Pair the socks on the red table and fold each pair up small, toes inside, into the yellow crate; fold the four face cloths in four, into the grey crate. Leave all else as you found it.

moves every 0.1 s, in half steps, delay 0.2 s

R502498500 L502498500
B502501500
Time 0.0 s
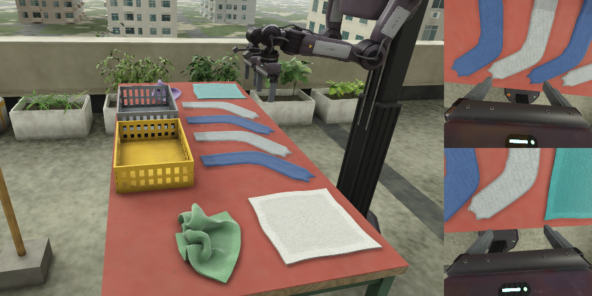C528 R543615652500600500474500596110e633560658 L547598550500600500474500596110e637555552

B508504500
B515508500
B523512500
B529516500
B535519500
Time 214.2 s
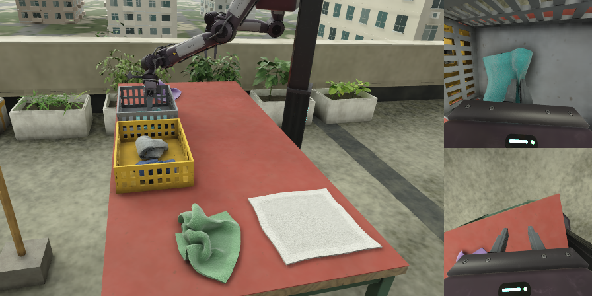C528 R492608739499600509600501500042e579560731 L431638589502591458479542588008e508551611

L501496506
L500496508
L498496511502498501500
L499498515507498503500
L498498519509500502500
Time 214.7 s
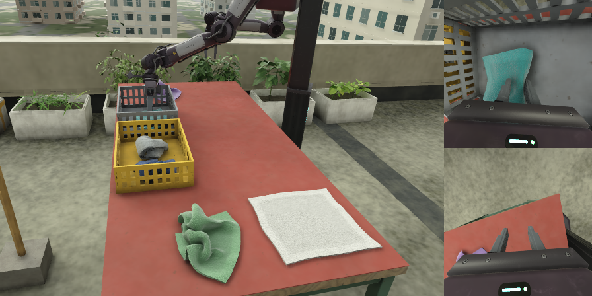C528 R492608739499600509600501500042e579560731 L431637590502590457479542588029e507551612

L495494524511502502500
L494488528511500504500
L498478525513500505503
L498466519517500504500
L500462508515500505500
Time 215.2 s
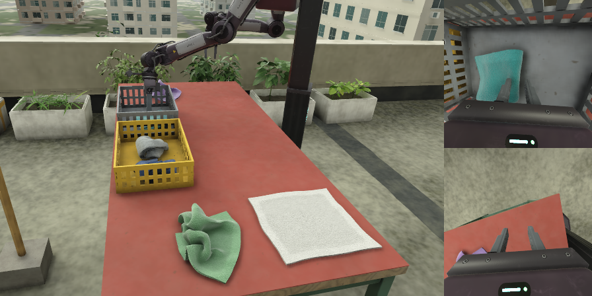C528 R492608739499600509600501500042e579560731 L429636596500594465478534591029e509551613

L502464501513500503506
L504458499515500503500
L504446501518500506508
L509442504518500508500
L512442506514500509500
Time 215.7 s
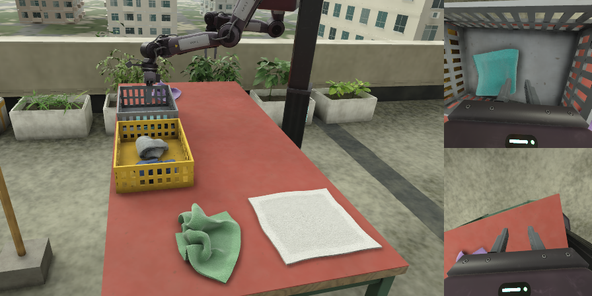C528 R492608739499600509600501500042e579560731 L429626598496598479477519595029e515554612

L516442509511500512500
L521448512511500512503
L521460512508500508500
L514470509504500507500
L507484504
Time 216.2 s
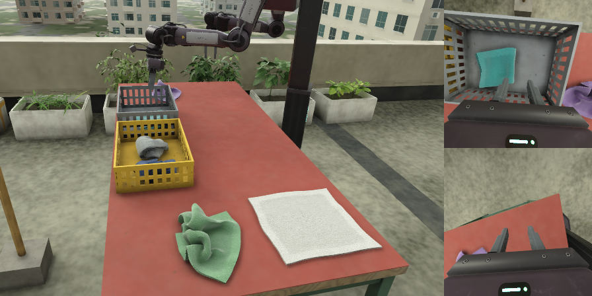C528 R492608739499600509600501500042e579560731 L432611600486599493476504597040e525558610

hold
hold
hold
hold
L504498499
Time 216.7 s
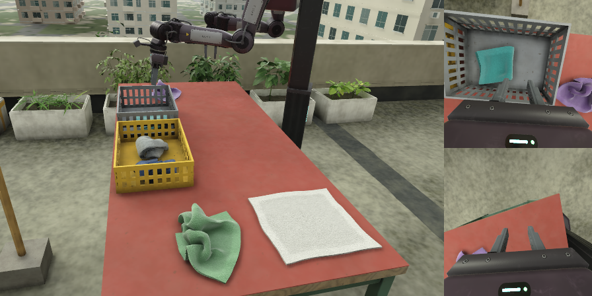C528 R492608739499600509600501500042e579560731 L434607601483598495476501597040e528559609

hold
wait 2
B502499505
B506494518
L502500500 B512489536
B517485550
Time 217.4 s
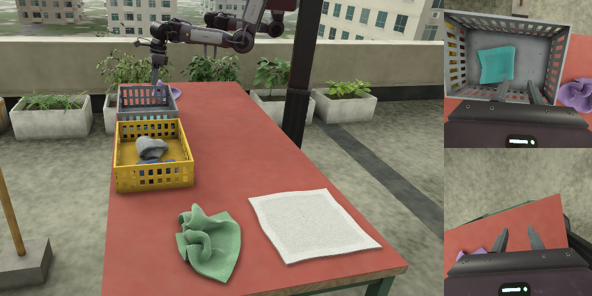C528 R491608739499600509600501501042e579560731 L434607600483598494475501597040e528559609

B521483558
B521482558
B518484551
B513489537
B507495519
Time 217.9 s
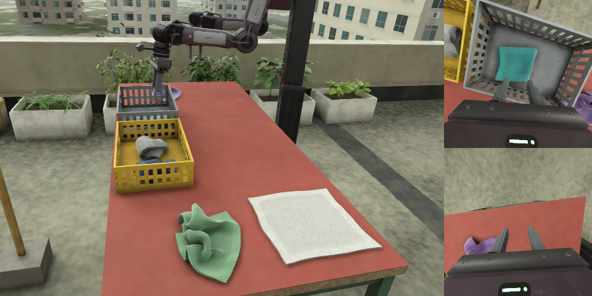C528 R468608731498600508598500521042e558560740 L440607584485598491456501590040e531559611

hold
hold
hold
hold
hold
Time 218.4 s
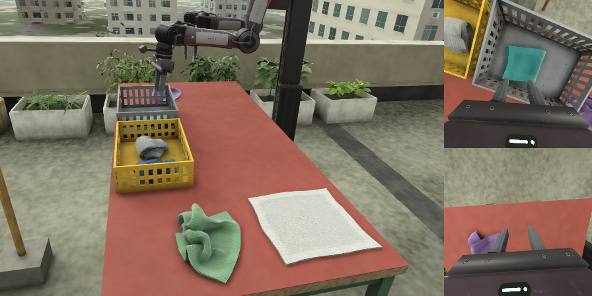C528 R464608728497600508597501526042e550560743 L444607579485598491451501587040e532559611

hold
hold
hold
hold
hold
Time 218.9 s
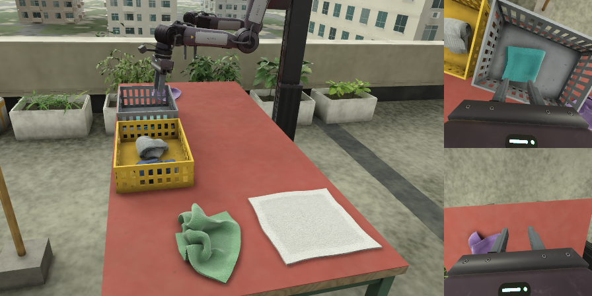C528 R463608728497600508597501526042e550560742 L443607579485598490451501587040e532559611

R498500499
R488502491500498500500
R473504473500496498500e474502477
R459504454498494499500e461502464
R449504438498490499500e448500454
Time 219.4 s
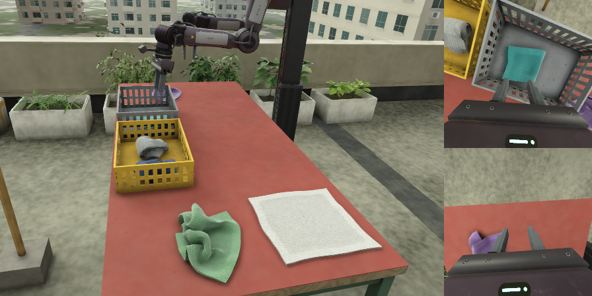C528 R461609726498600508596500527042e548560742 L443607579485598490451501587040e532559611

R444500425498486499500e443496449
R446496418496486499500e443492449
R455494420494486499500e448488452
R466492432494488501500e458488460
R479492454496490501500e471490474
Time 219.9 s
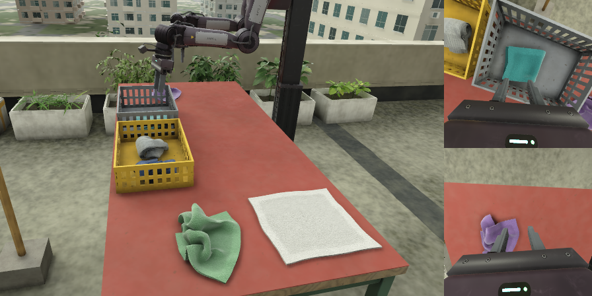C528 R446609707499600506593499537042e535559730 L443607579485598490451501587040e532559611

R491494479
R499496496
hold
hold
R502500501
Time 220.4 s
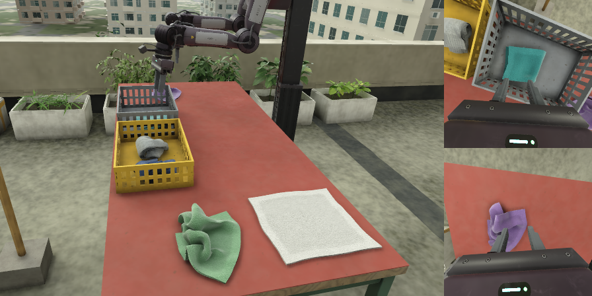C528 R442608698499600503590500543042e529557724 L443607579485598490451501587040e532559611

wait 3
R503500503
hold
R503498503
hold
hold
L501498506
L499496513502498500500
L495496522504494501500
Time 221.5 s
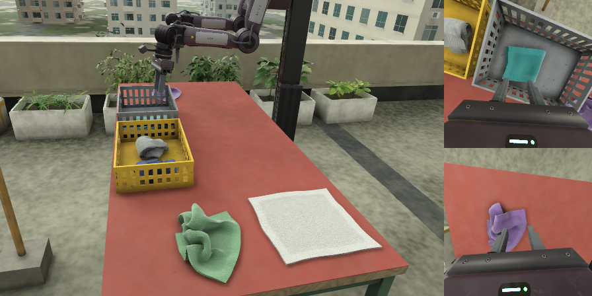C528 R442608699499600503590500543042e529557725 L443607579485598490451501587040e532559611

L492494535504492501500e497500505
L490494547506490501500e501500504
L490492556508488500500e499500506
L489488566510486500500e498500511
L492488572512484499500e496500511
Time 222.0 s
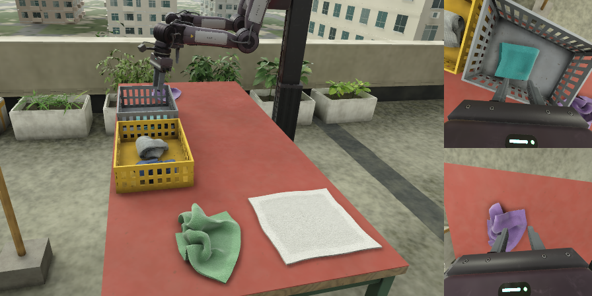C528 R442608699499600503590500543042e529557725 L441607586486599493446498584040e532559612

L495488577512482497500e497500513
L498486582509480496500e496500511
L503486585509480494500e497500513
L508486586509478494500e497500515
L513484583506478492500e497500515
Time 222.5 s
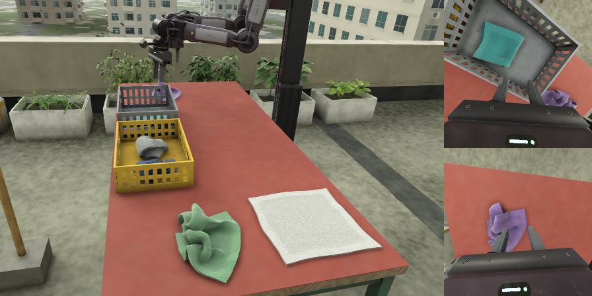C528 R442608699499600503590500543042e529557725 L439604607488599501433492574040e533559614

L518484580504478491500e499500513
L521484573503478493500e499500513
L522484567501480494500e499498515
L522486561501480494500e497498515
L523486554499482494500e496500511
